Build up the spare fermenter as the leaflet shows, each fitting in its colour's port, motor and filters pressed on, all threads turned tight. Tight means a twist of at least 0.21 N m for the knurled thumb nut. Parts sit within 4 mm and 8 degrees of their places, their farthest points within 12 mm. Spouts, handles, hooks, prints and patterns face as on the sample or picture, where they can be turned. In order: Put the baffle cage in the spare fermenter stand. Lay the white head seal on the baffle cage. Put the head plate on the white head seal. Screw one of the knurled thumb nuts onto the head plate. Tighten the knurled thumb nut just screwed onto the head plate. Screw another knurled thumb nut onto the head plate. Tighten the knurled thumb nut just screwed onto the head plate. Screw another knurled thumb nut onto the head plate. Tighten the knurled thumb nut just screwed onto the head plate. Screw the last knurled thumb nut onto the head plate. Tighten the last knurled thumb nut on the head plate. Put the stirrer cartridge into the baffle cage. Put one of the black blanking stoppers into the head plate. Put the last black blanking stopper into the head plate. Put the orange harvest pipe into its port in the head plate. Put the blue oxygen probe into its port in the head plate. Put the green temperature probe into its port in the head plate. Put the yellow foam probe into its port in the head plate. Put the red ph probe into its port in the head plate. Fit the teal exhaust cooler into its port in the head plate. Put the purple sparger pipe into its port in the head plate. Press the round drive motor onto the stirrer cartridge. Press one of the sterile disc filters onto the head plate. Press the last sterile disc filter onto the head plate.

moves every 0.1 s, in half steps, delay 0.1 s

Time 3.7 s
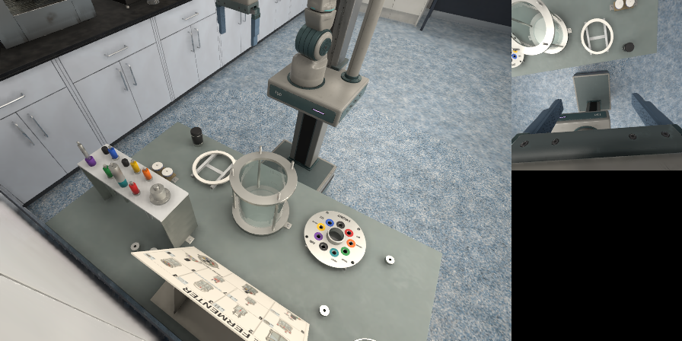C550 R490586454501600500420500560110e557518510

Re498474500
R500496500
hold
hold
hold
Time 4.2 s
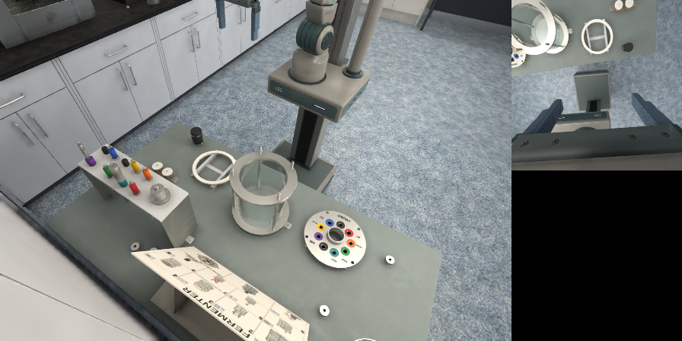C550 R490583454501600500420500560110e556512510

hold
B500500504
B500500514
B500500527
B500500539
B500500549
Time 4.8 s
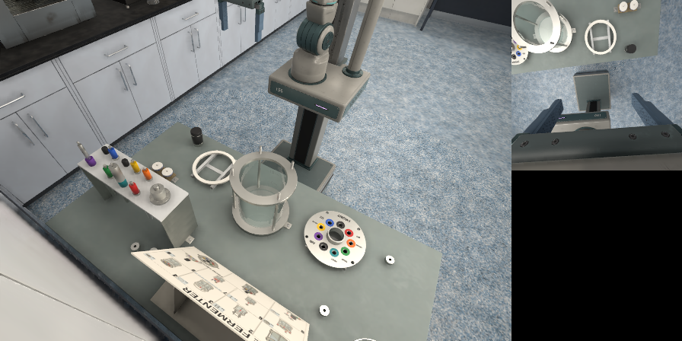C550 R494583451501600500417500556110e557512510

B500500558
R502500498 B500500566
B500500573
B500500578
B500500582
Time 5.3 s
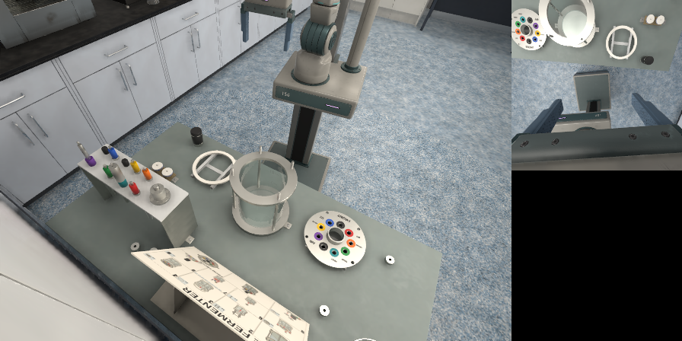C550 R513583435501600501407500536110e560512507

B500500583
B500500583
B500500580
B500500576
B500500571
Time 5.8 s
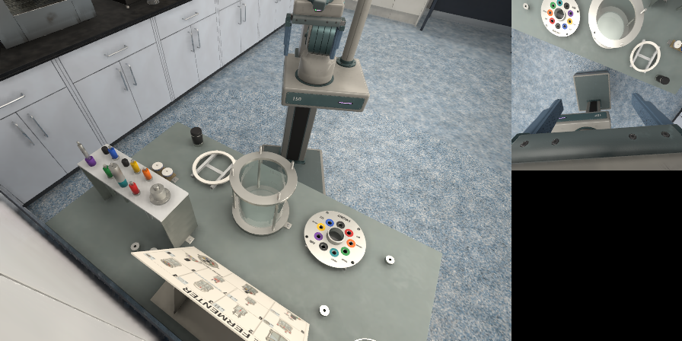C550 R541583423500600501400500508110e566512506

B500500564
B500500555
B500500544
R498500500 B500500533
B500500522
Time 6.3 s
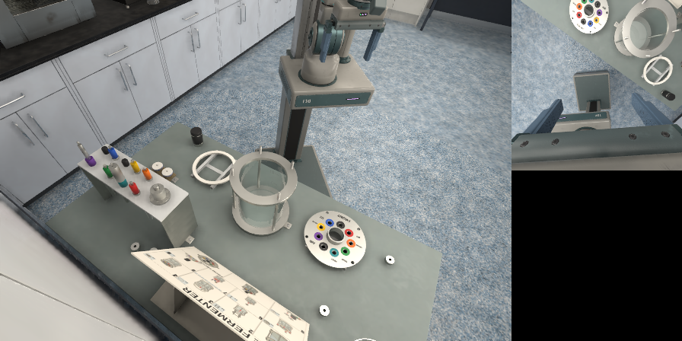C550 R562583420500600501401500487110e570512505

R498500500 B500500510
R498500500 B504500504
B512500504
B524500510
B535500516
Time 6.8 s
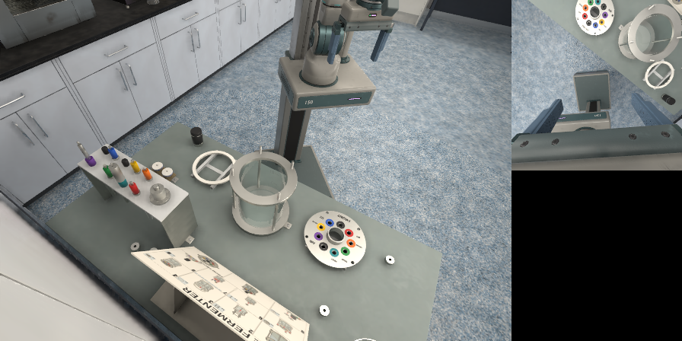C550 R566583417500600501401500484110e571512504

B544501520
B552501524
B559502526
B565502528
B568502529
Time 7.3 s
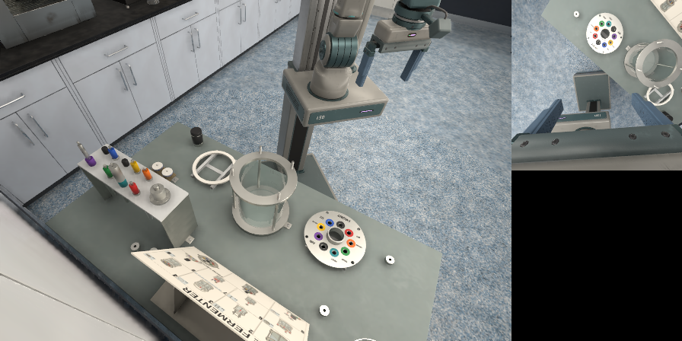C550 R580583391500600501403500476110e577512481

B570502529
B570502530
B568502530
B565502528
B560502526
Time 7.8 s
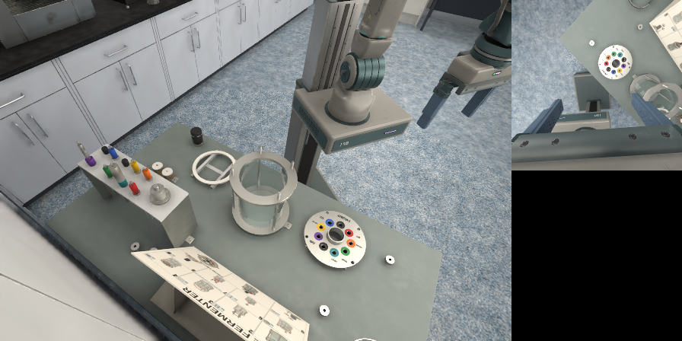C550 R603584358500600501406500465110e590512446

B553501523
B545501518
R498498504 B536501515
B526501511
B514500506
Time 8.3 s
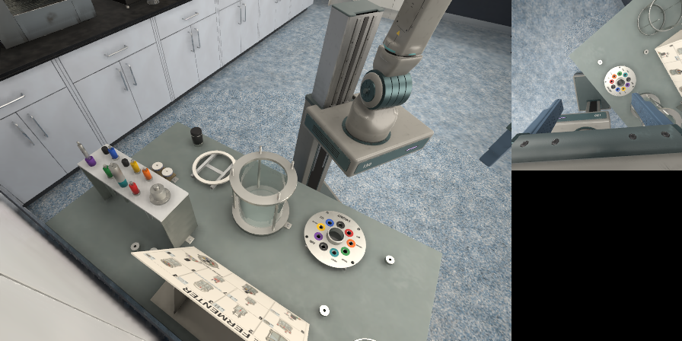C550 R620584337500600501409500458110e601512423

hold
hold
hold
hold
hold
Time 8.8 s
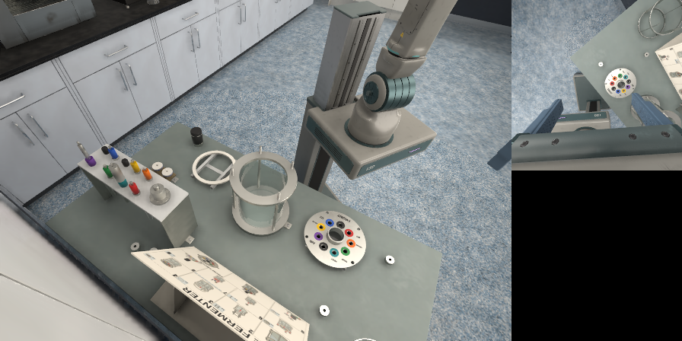C550 R621583335500600501409500458110e603512420

hold
R491506491500510500460
R482516480500520500460
R473524471500528500460
R467526468500534500460
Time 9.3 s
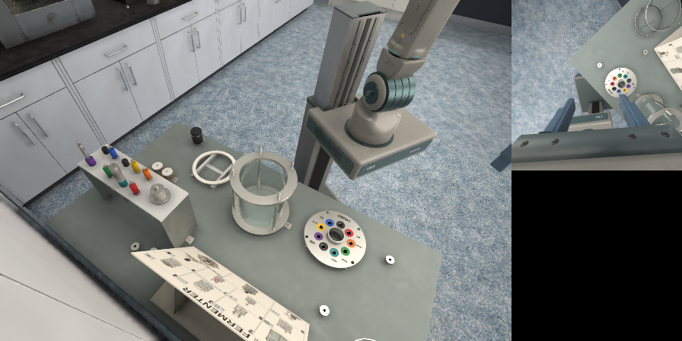C550 R619586333500600501406500466070e603512418

R465528466500538500460
R466528464500538500500
R466528464500538500500
R466528464500538500500
R465530466500538500500
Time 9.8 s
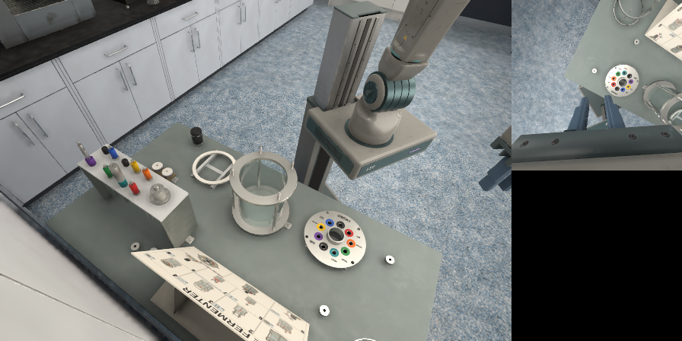C550 R610593324500600501400500500025e604513409

R466530464498538502500
R466528464498538502500
R466528464500538500500
R466528464500536500500
R466528464500538500500
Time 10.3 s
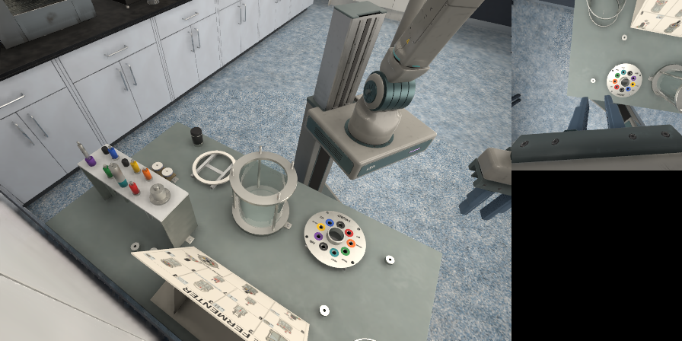C550 R601600314500600501406500534025e605516399

R465528466498538500500
R465528466498538500500
R465530466500538500500
R468528464500536500500
R466528464500536500500
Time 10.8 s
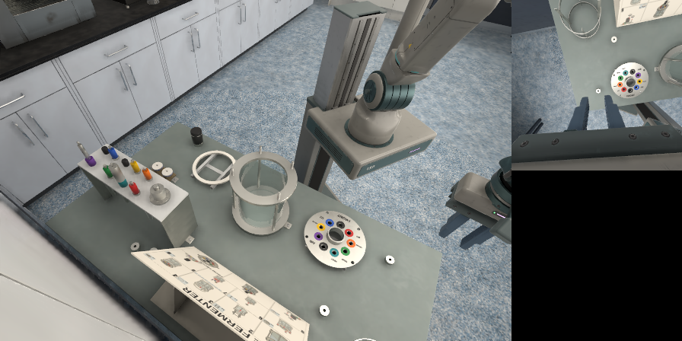C550 R592608305500600501423499564025e605519387

R466528464498538500500
R466530464500538500500
R467530466500538500500
R468528464500538500500
R465528466498538502500
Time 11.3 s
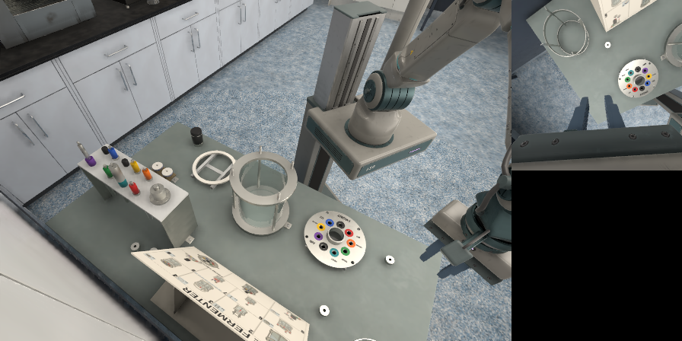C550 R583615296500600501449499586025e604525376

R466528464498536500500
R466528464500536500500
R466528464500538500500
R467530466500538500500
R467528466498538500500
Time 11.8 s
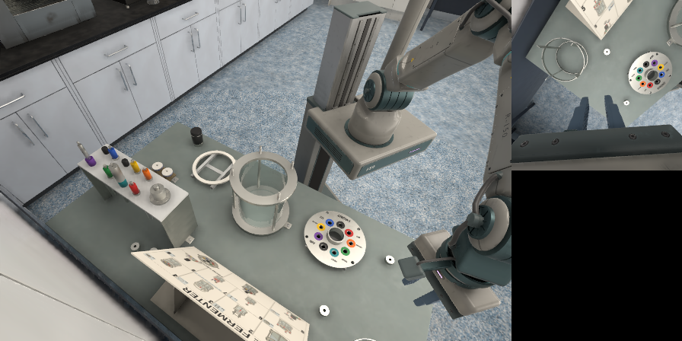C550 R574623286500600501481499598025e603533364

R468528464498538500500
R466528464500538500500
R465530466500538500500
R465530466500536500500
R467528466498536500500
